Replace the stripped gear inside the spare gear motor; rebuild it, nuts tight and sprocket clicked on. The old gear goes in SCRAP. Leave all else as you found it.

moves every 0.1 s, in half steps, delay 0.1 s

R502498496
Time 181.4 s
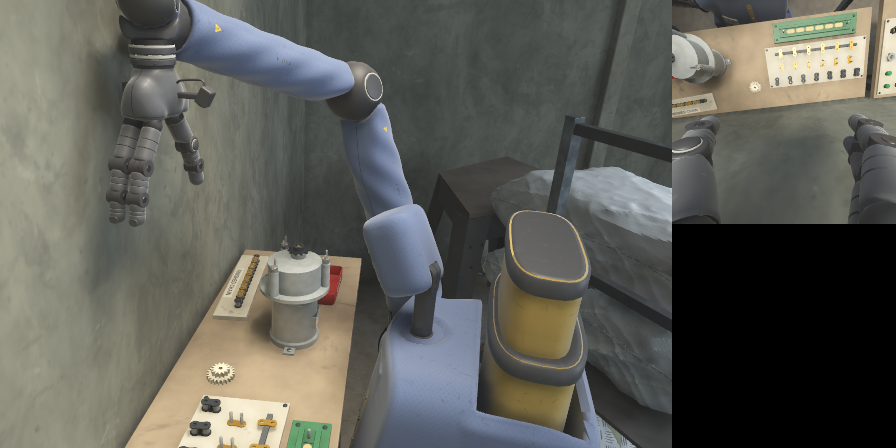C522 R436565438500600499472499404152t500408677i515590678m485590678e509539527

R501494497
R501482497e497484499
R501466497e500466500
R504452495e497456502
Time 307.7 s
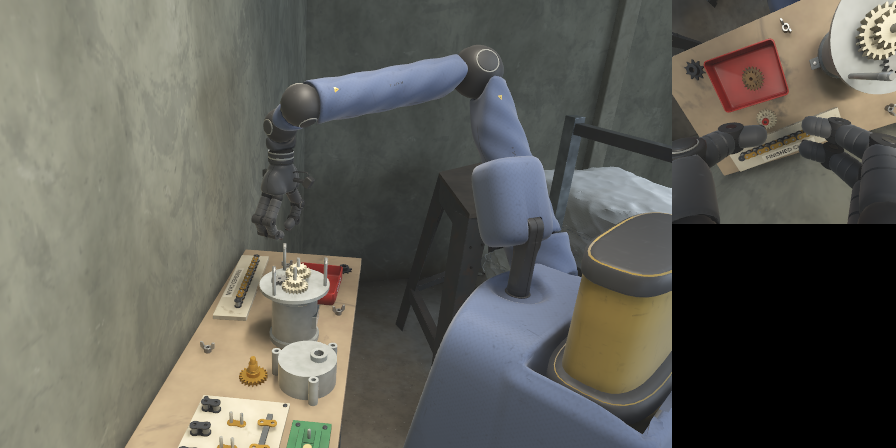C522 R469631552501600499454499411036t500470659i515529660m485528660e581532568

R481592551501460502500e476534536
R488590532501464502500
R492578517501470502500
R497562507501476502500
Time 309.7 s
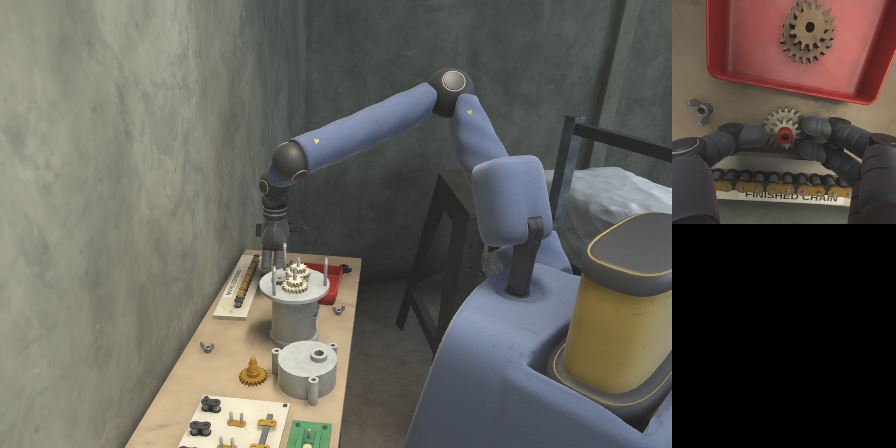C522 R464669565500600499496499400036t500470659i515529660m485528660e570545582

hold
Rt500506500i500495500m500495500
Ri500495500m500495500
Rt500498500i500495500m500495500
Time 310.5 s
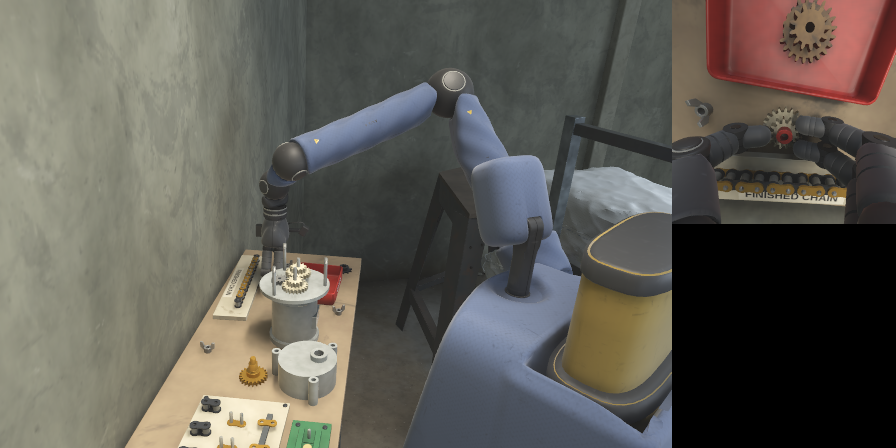C522 R464669565500600499496499400025t500474658i515522660m485522660e570545582

Rt500505498i500496498m500495498
hold
hold
R501476497503498501500i500496499
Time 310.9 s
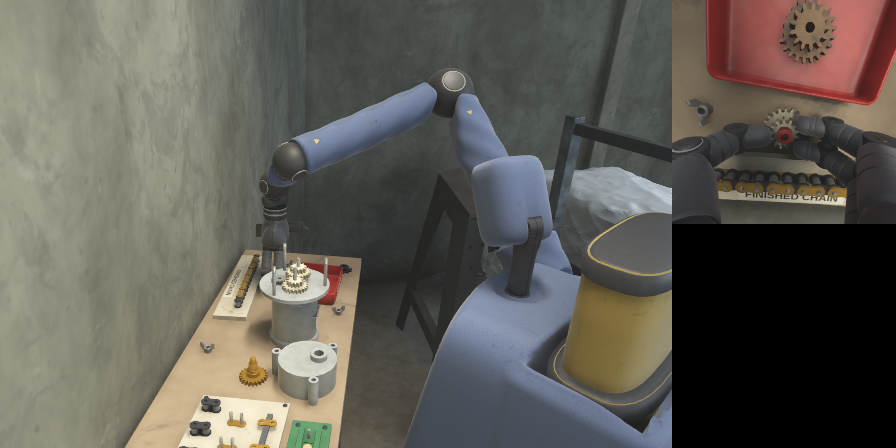C522 R464669565500600499496499400025t500475658i515522660m485522660e570545582

R501452497503496501500
R502430492500492500500
R502418489500486500500e519464463
R502406482500484500500e522456451
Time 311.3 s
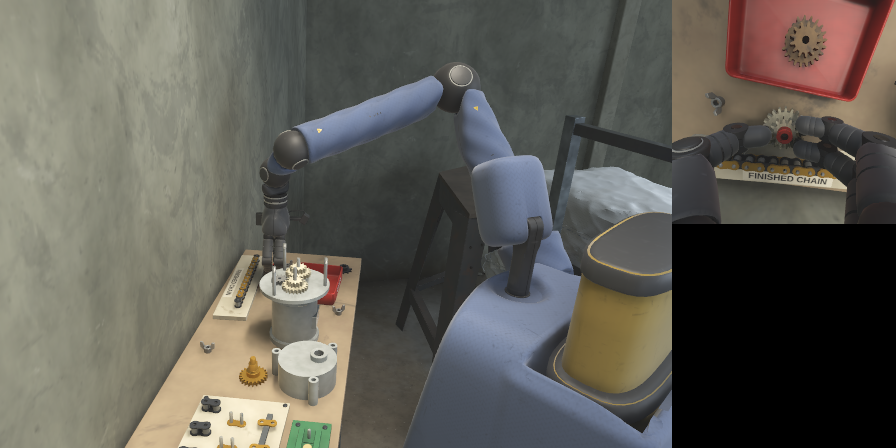C522 R465659565500600500500500400024t500475658i515522660m485522660e573542579

R505398472500482500500e524454446
R509400460499480498500e524458446
R513406451499480498500e522460444
R515414439502482499500
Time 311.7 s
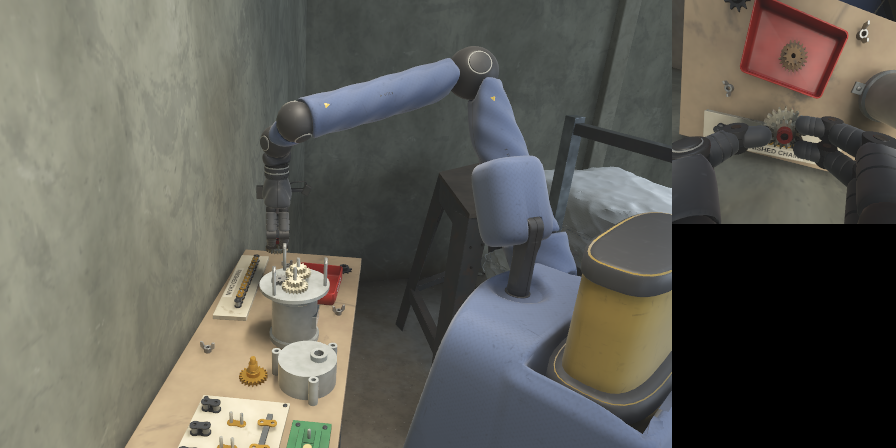C522 R466638559500600500514500401024t500475658i515522660m485522660e579532567

R516420431502482499500
R520432419500482500500
R522440411499480498500
R526448403499480498500e522472454
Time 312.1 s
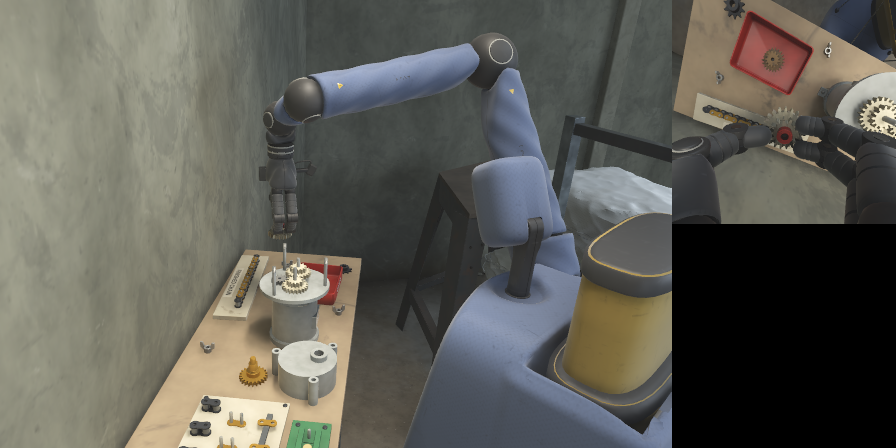C522 R470622543499600500528500404024t500475658i515522660m485522660e585524556

R527454393500480500500
R529462389500478500500
R529472389499478498500
R526484396499480498500e508490476
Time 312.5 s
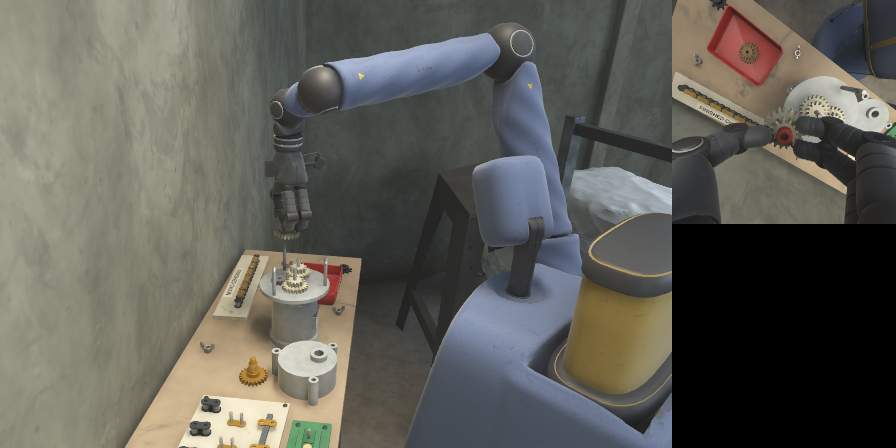C522 R476613521499600501543501410024t500474658i515522660m485522660e590518547

R523496405499482498500e503494486
R518516427497486499500e493504504
R513536451497488499500
R505544475497492499500
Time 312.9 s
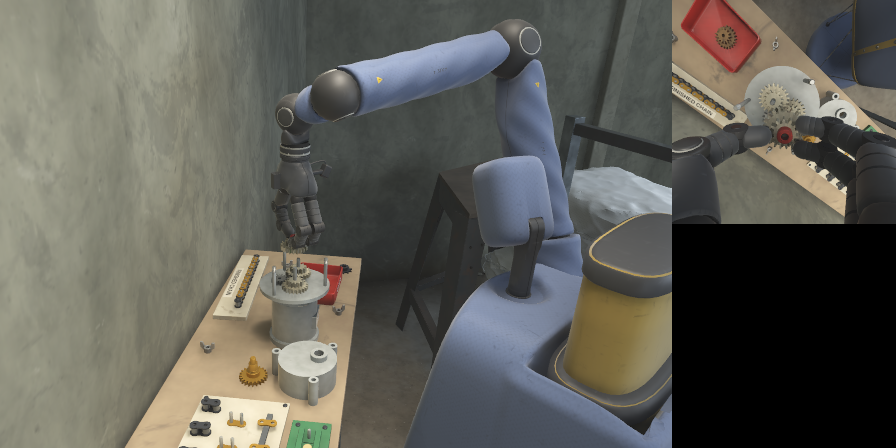C522 R481614504500600501553501415024t500475658i515522660m485522660e591516542

R501538490499494498500
R501520497
hold
R501498497
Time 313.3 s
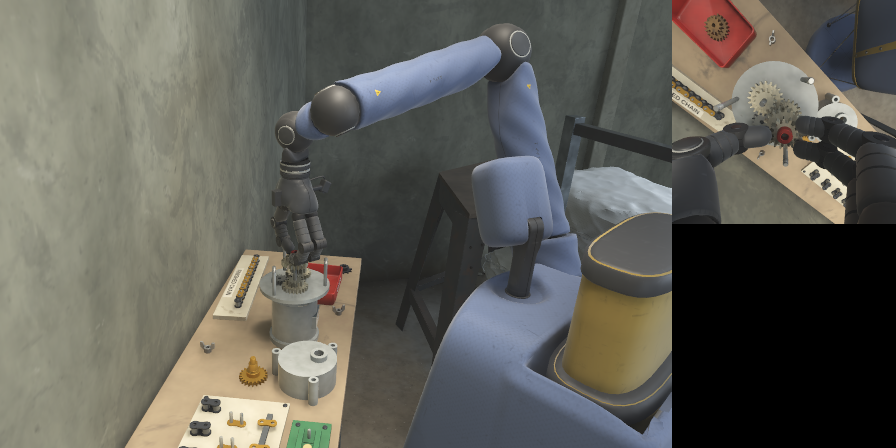C522 R481621502500600500557500418024t500474658i515522660m485522660e588519546

hold
hold
R499504496
R499510496
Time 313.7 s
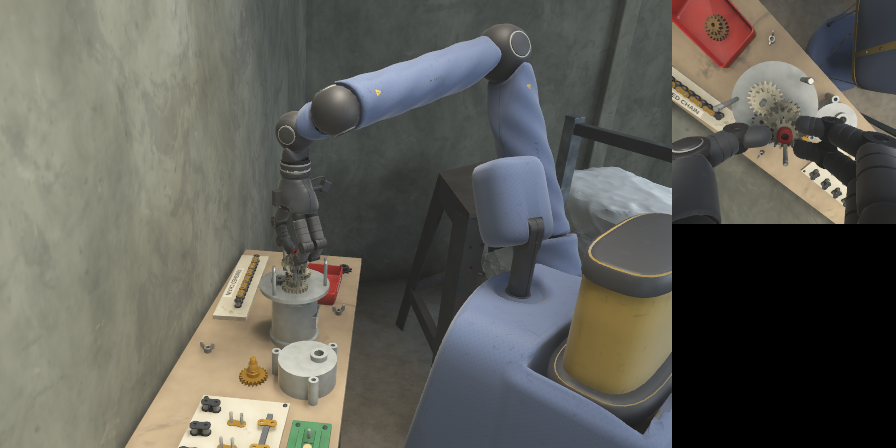C522 R481621502500600500557500417024t500474658i515522660m485522660e588519546

R501514497500502500500
R501514497
R501516497
R499520496
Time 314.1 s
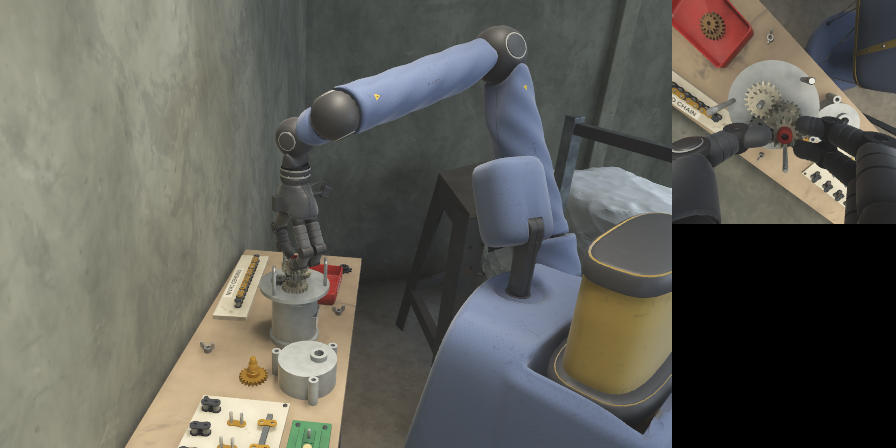C522 R481624502500600500556500417024t500475658i515522660m485522660e587520548

R499520496
R501518497
R501514497
R499512498e498502504
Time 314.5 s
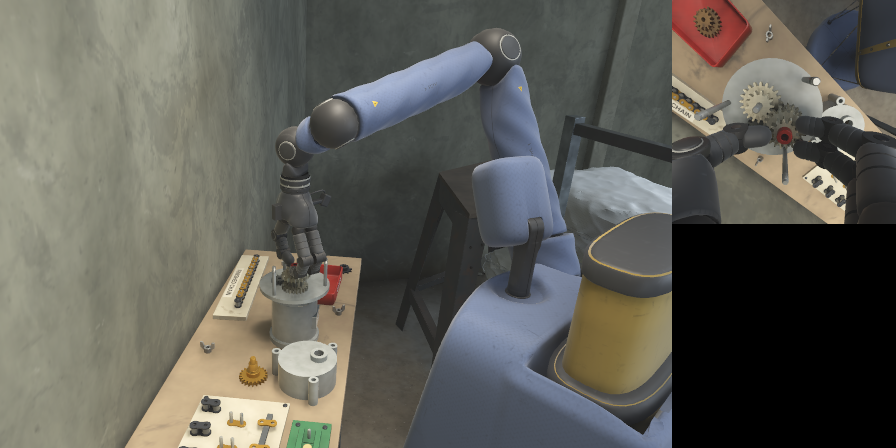C522 R481629502500600500556500417024t500475658i515522660m485522660e585521550

hold
R501502497
Rt500505498i500495497m500496499
R501500497
Rt500504499i500496498m500497499
R501498497t500501500i500499500m500499500
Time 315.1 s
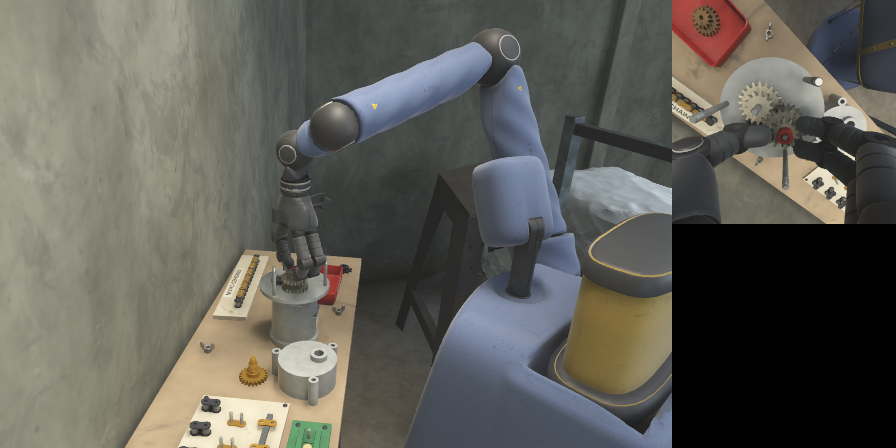C522 R481630501500600500556500417024t500475658i515522660m485522660e584521550

R501496497t500499500i500501500m500501500
Rt500498500i500503500m500502500
R501494497t500499500i500501500m500501500
R501478497t500498500i500504500m500504500
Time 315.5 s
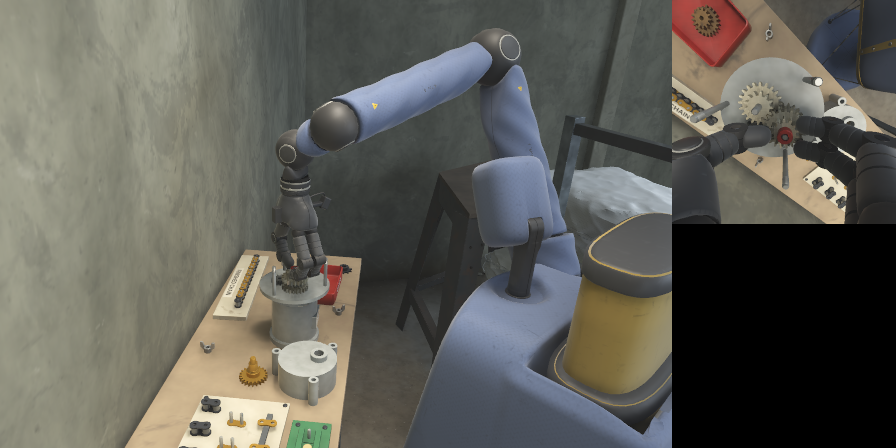C522 R481630502500600500556500417026t500474659i515523660m485522660e584521550

R498458494
R492448484500504500500
R484450470500508500500
R473468449500508500500
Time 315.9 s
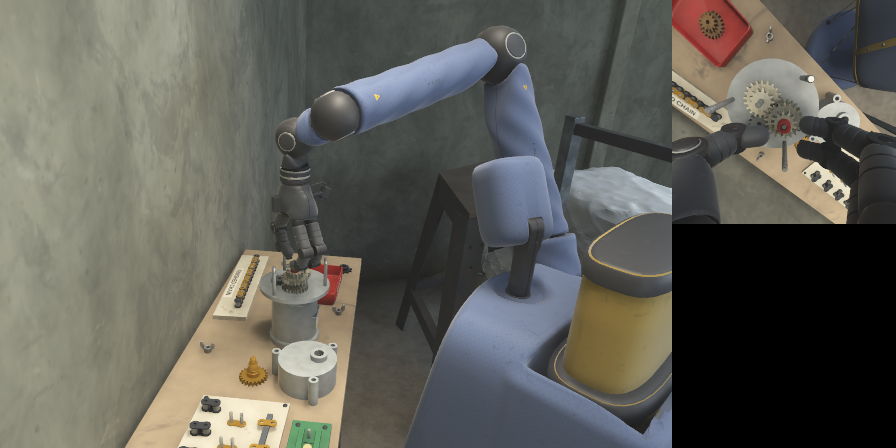C522 R481624501500600500555500417031t500472659i515526660m485526660e586520547

R464488433500510500500e458498459
R457508423500510500500
R458518420501510502500
R461536428501510502500
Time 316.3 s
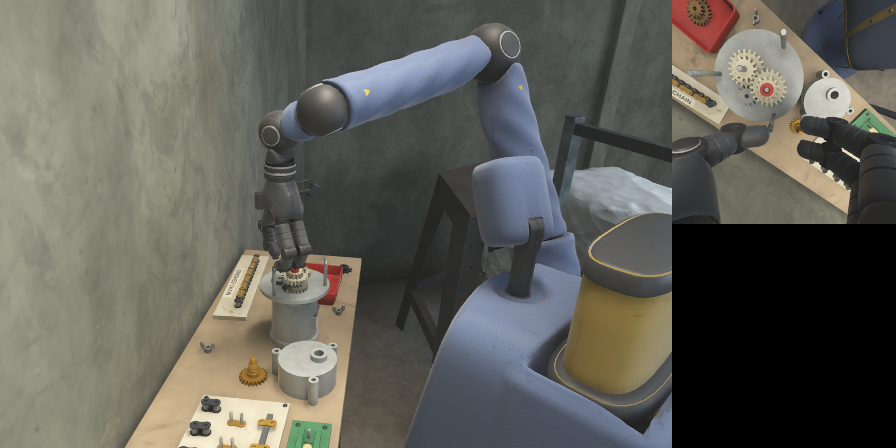C522 R473619488500600500549500413032t500472659i515526660m485526660e578519538

R466550436500512500500
R471568447498512501500
R475580456498510501500e433536509
R484588470498510501500e437536514
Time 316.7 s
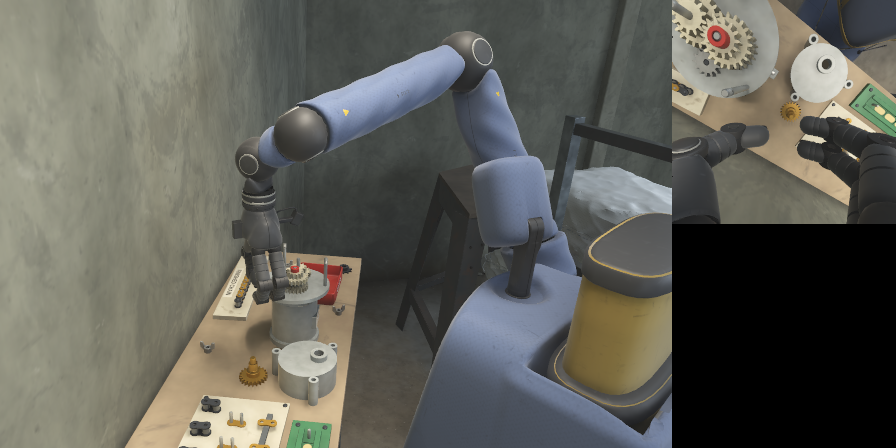C522 R466630474500600500541500409032t500472659i515526660m485526660e563524534

R492588477498512501500
R494580484499510503500
R497570492501508502500
R499552496500506500500
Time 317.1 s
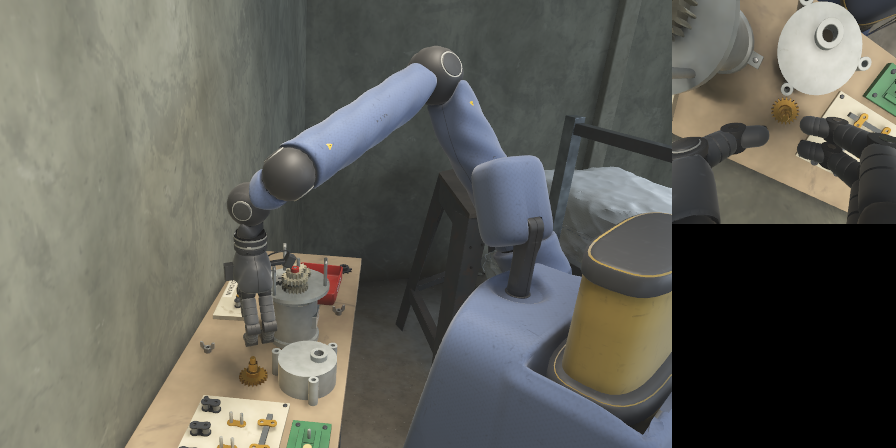C522 R463649469500600500534500406032t500472659i515526660m485526660e550532537

R501538497498504501500
R501518497
hold
R502498499
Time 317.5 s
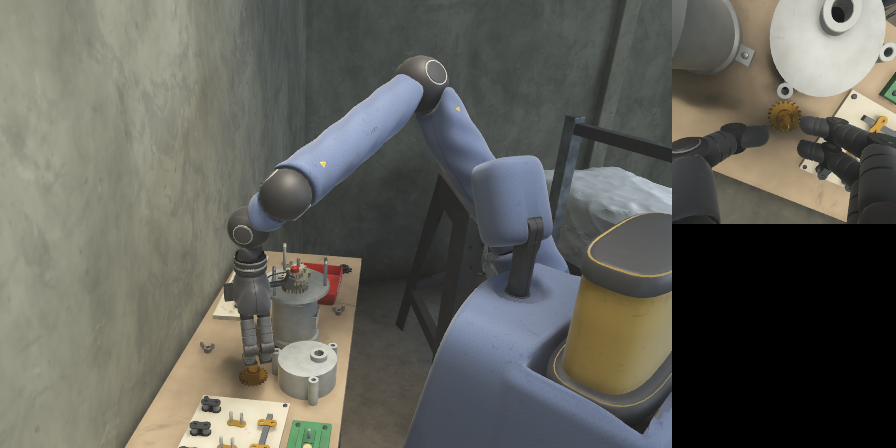C522 R463657469500600500531500405032t500472659i515526660m485526660e545536539

hold
hold
hold
hold
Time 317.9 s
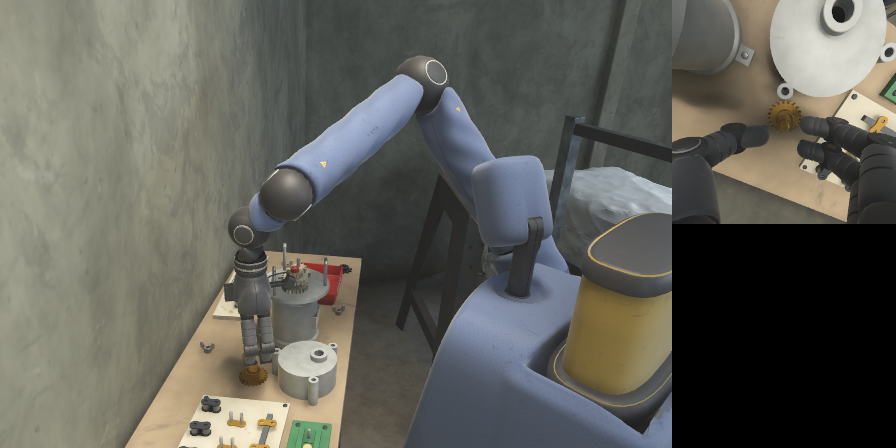C522 R463657469500600500531500405032t500472659i515526660m485526660e545536540

R502498499
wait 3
R501520497e491506497
R501542497
R501548497
R500540500
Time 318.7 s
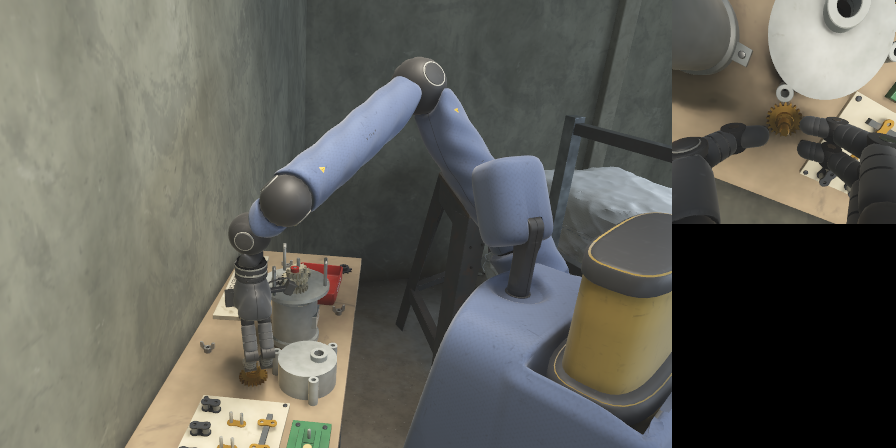C522 R463662469500600500531500405032t500472659i515526660m485526660e543537540

R502528499
R502518499
R502508499
hold
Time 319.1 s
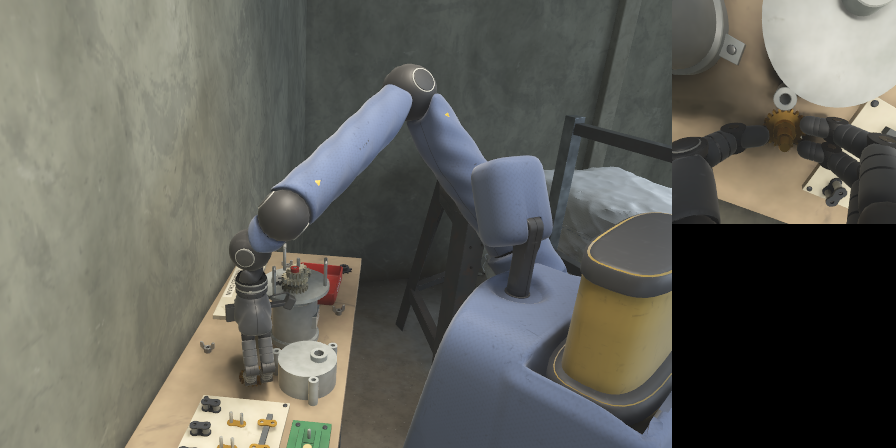C522 R463669469500600500531500405032t500472659i515526660m485526660e540541541

hold
Rt500506500i500496500m500496500
Rt500507500i500495500m500495500
Ri500495500m500495500
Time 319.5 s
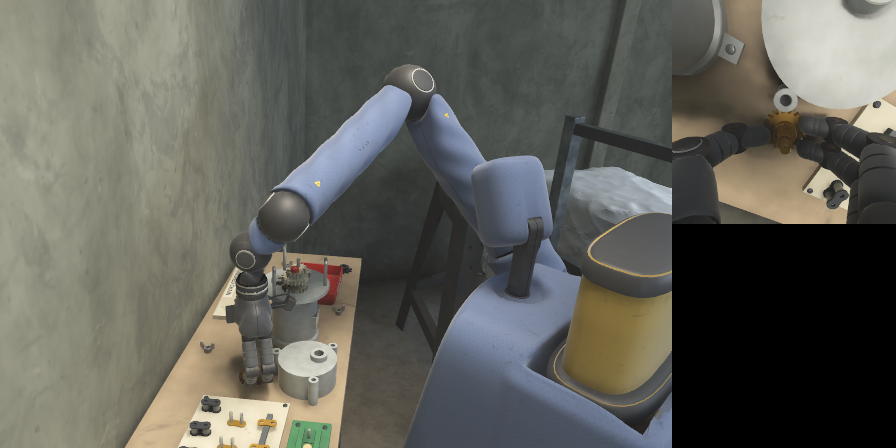C522 R463669469500600500531500405027t500475659i515525660m485525660e540541541

Rt500503500i500495500m500495500
Rt500498500i500495500m500495500
Rt500497500i500495500m500495500
Ri500495500m500499500
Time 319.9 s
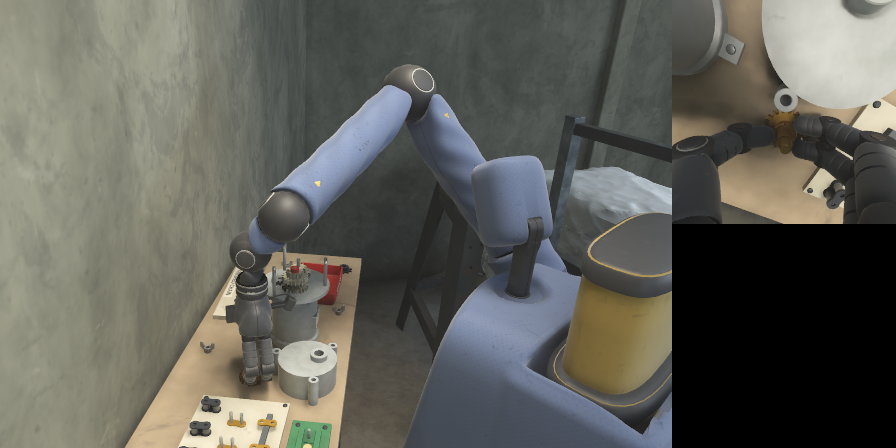C522 R463669469500600500531500405019t500478659i515519660m485519660e540541541

Ri500495500m500501500
Ri500498500
Rt500505499i500498499m500497499
Rt500508497i500496497m500493497
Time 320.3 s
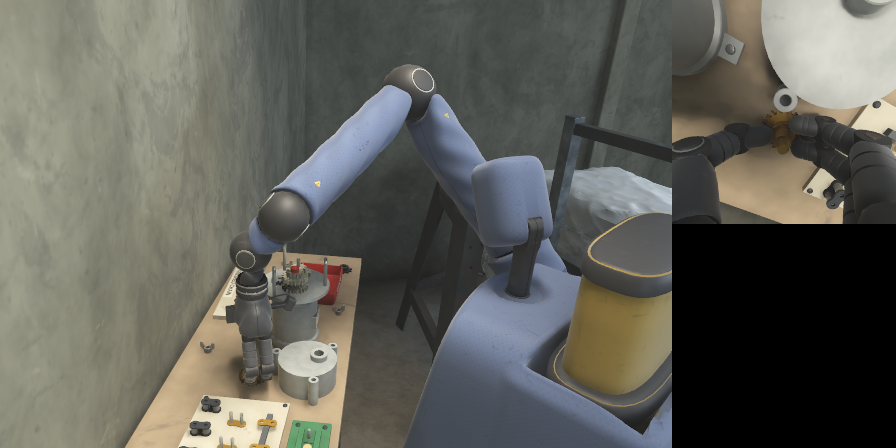C522 R463669469500600500531500405018t500476659i515515660m485519660e540541541

Rt500509496i500495497m500492497
Rt500506497i500496497m500494497
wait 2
R501478497
R501454497
R501428497m500493497e536468485
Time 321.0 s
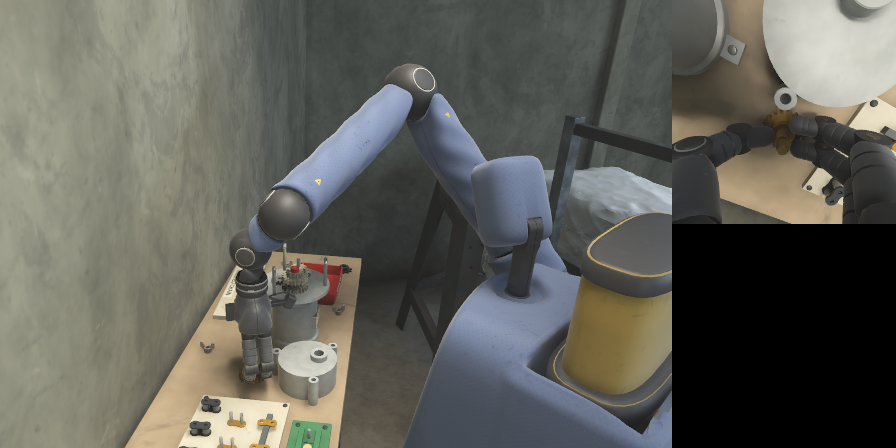C522 R463667469500600500531500405016t500478659i515515660m485518660e540540541

R502412499m500494497
R501398497t500507497m500493497
R502392499502496499500t500508496i500495497m500492496
R501394502502478499500t500509495e556454462
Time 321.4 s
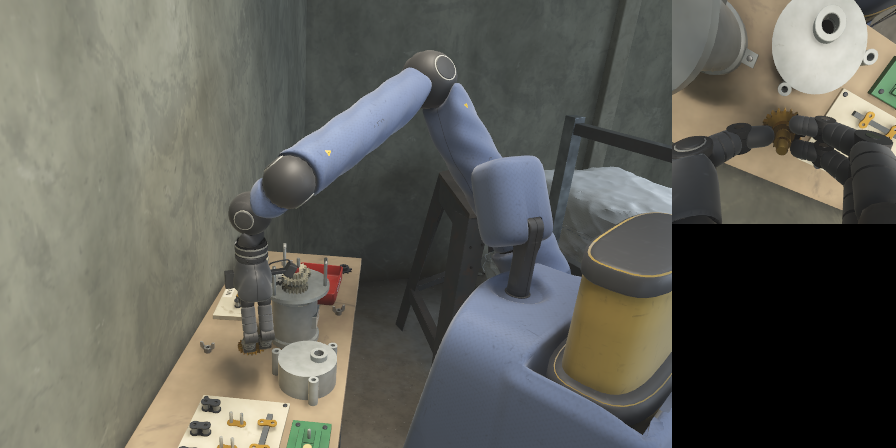C522 R463648469500600500531500405016t500478659i515515660m485518660e549533538

R504402509500454500500m500491496e566452458
R510412522500430500500e575452461
R517420537502414499500e582454464
R525430551502406499500e585458472
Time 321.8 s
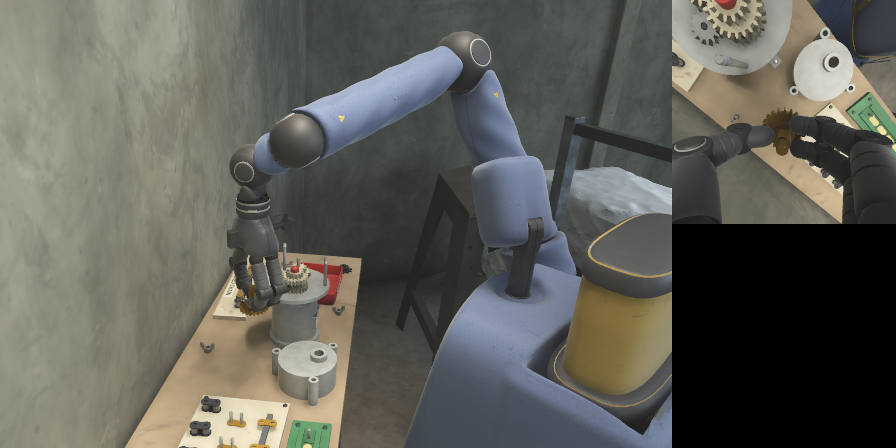C522 R464628472500600500565500424016t500478659i515515660m485518661e563523531

R529440560499406498500e586462478
R531452568499406498500
R533460574500406500500
R534468576503406501500
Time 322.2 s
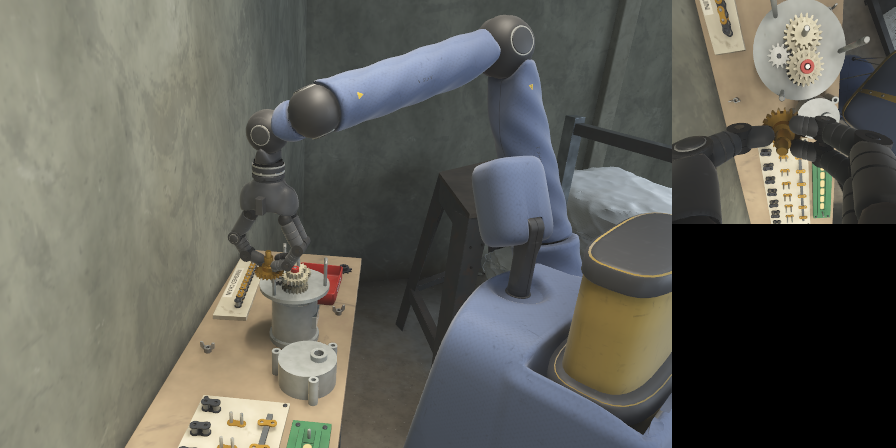C522 R471617486500600499599500484016t500478659i515515660m485518661e582515526

R535472577502412499500
R536482579502440499500e553492517
R535494580500470500500e530506559
R529516568e509518581
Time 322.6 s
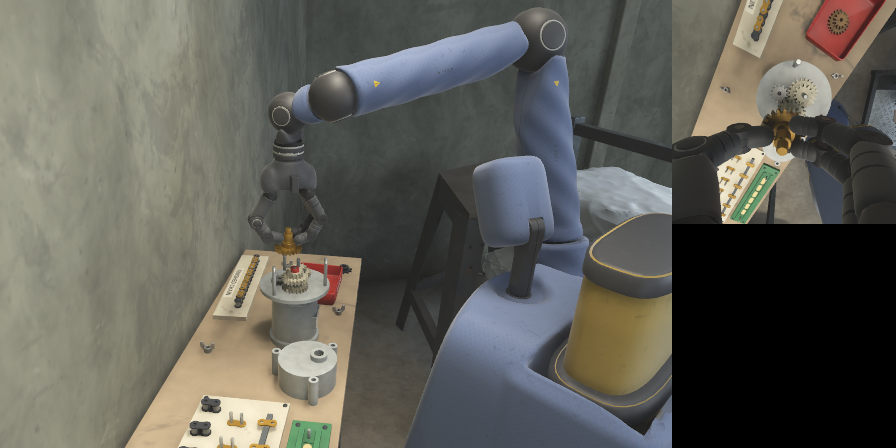C522 R478612503500600500593500536016t500478659i515515660m485518661e597511525

R521536546e490524582
R509542520e475526570
R502536503e469524555
R501518497e480514531
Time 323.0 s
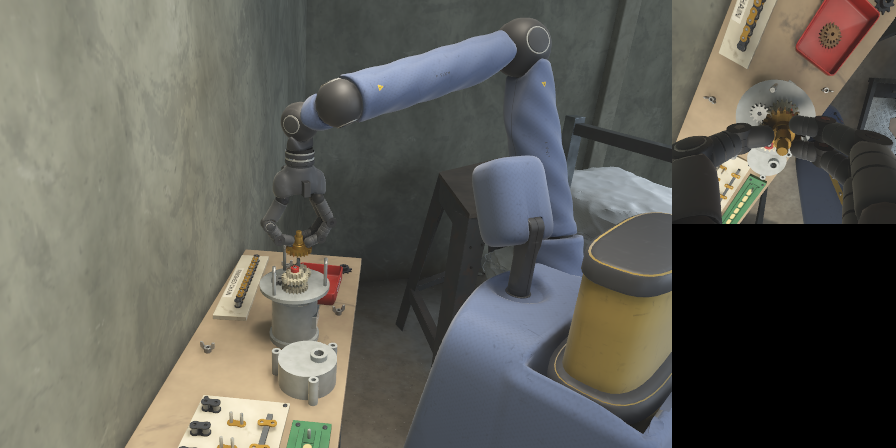C522 R482620513500600499592501538016t500478659i515515660m485518661e597515542

R502504496e491506511
hold
hold
Ri500495498m500491494
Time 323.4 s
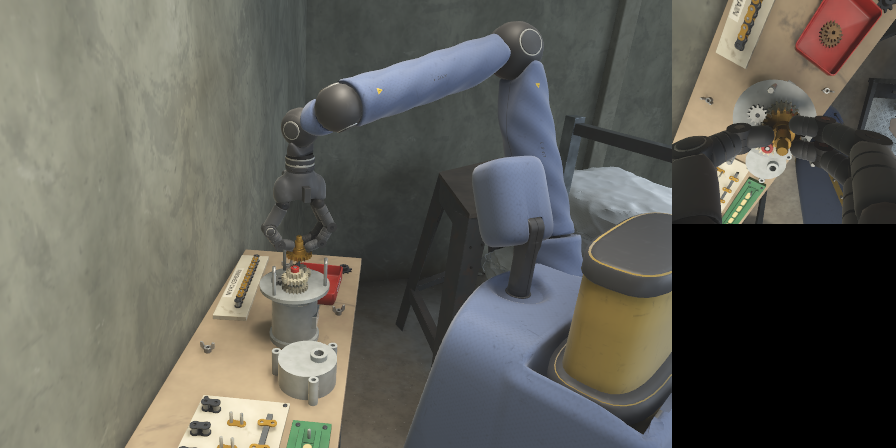C522 R482621512500600500593500538016t500478659i515515660m485518661e594517546

R499498498
hold
R498498497
hold
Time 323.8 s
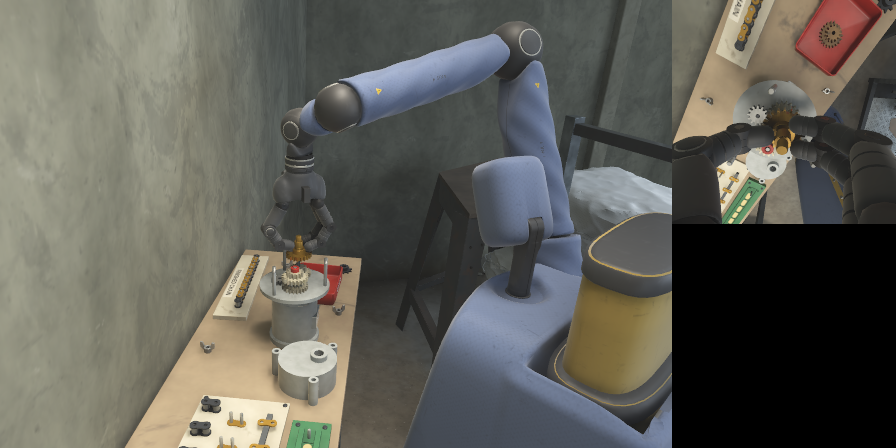C522 R482622513500600500593500538016t500478659i515515660m485518660e594517546

hold
hold
R501502497e493504512
R501508497e487510521
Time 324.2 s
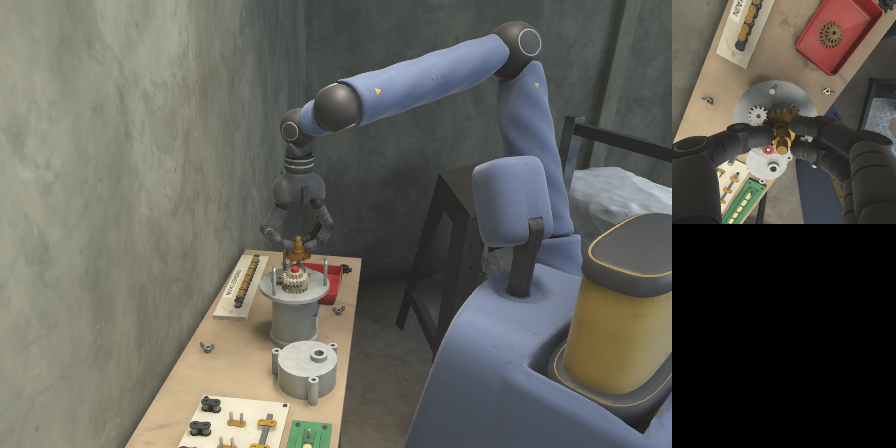C522 R482622513500600500593500538016t500478659i515515660m485518660e594517546

R501512497e483514526
R501512497e485514524
R501512497e486512519
R501514497
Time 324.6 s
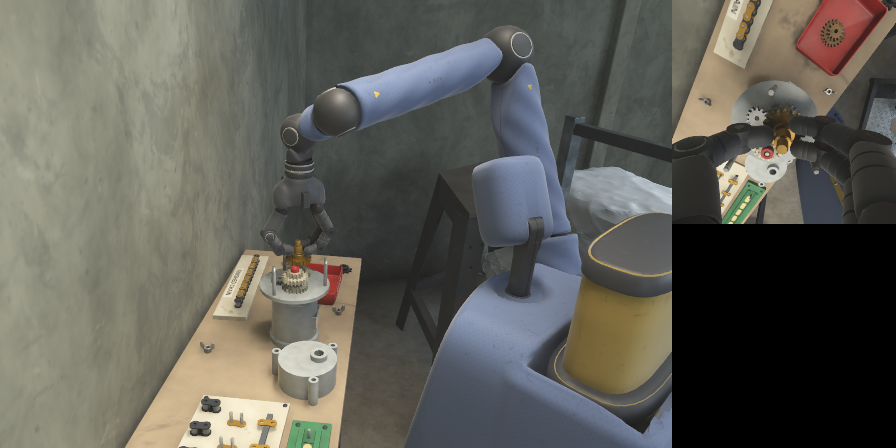C522 R482625513500600500593500538016t500478659i515514660m485518660e591520551

R501512497
R501510497
R501506497
hold
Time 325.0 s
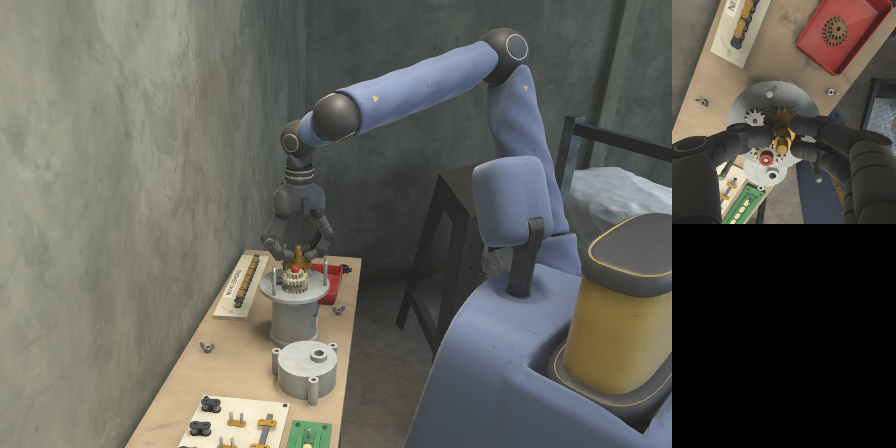C522 R482628512500600500593500538016t500478659i515514660m485518660e590521553

hold
Rt500504498i500498499m500495498
R501496497t500500501i500499500m500499500
Rt500498500i500502500m500502500
R501492497t500497500i500503500m500503500
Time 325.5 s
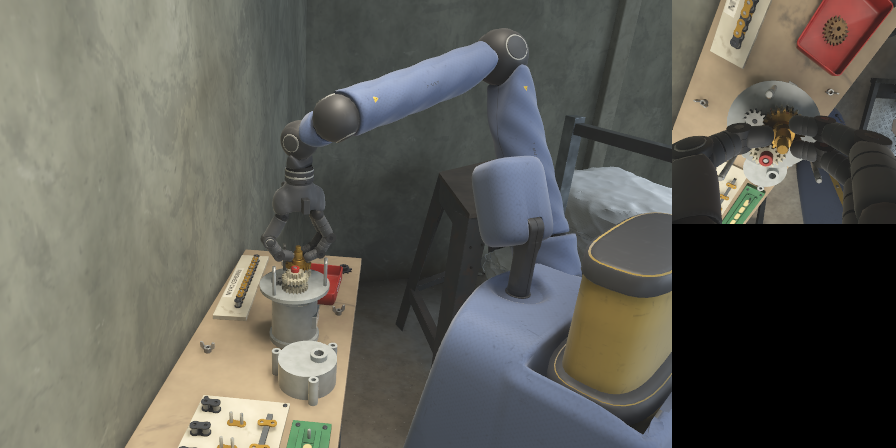C522 R482628513500600500593500538016t500477659i515515660m485518660e590521553

R501474497t500496500i500506500m500505500
R499452496t500498500i500507500m500503500
R501436487t500491500i500514500m500510500
R503436476t500487505i500520507m500517507e511486473
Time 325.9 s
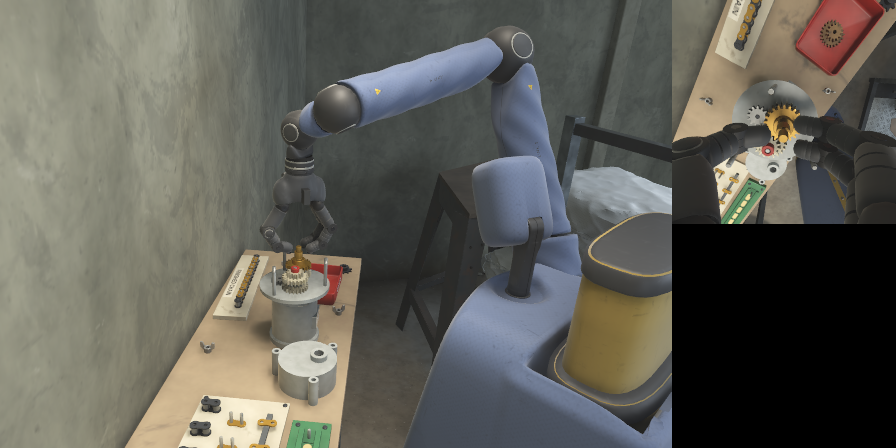C522 R482621512500600500593500538025t500474659i515521660m485523660e592520551

R508458451t500482514i500523517m500523517e492498491
R511490427502504499500t500474516i500526516m500521514e477506501
R514518403502526499500t500472511i500521508m500521508e460514508
R518536391500552500500t500474505i500525503m500525503e446522517
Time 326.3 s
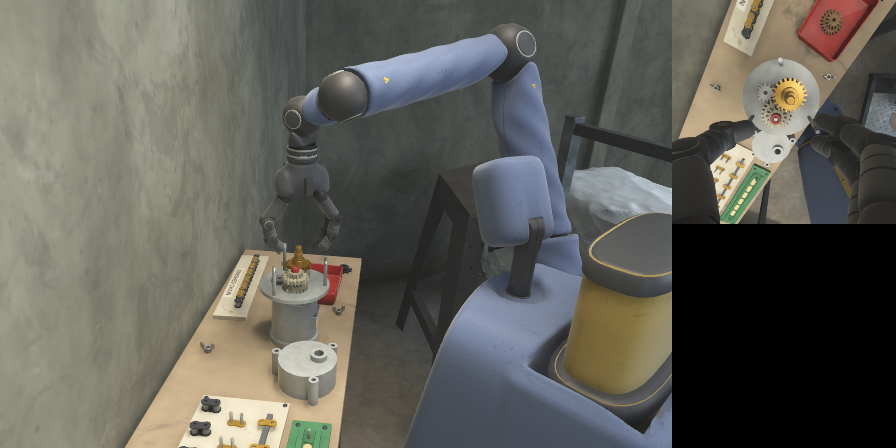C522 R484615501500600500594500535079t500448674i515551677m485548676e591519548

R519550396500564500500t500485501i500518501e435528525
R517556404498568501500t500492500e426532523
R514566413497568499500e419538523
R513578423497570499500m500502500
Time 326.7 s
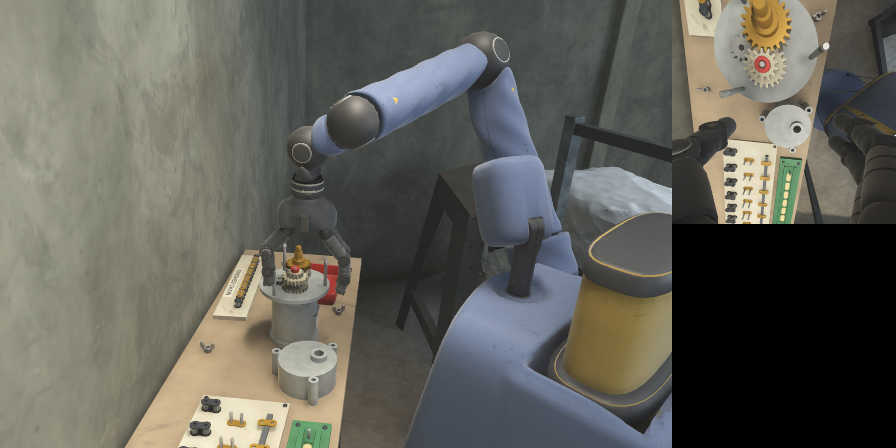C522 R488625480499600501599501488120t500428677i515571678m485570678e578523550

R509582441498566501500
R508580461498558501500
R506570477497546499500
R503554486497536499500
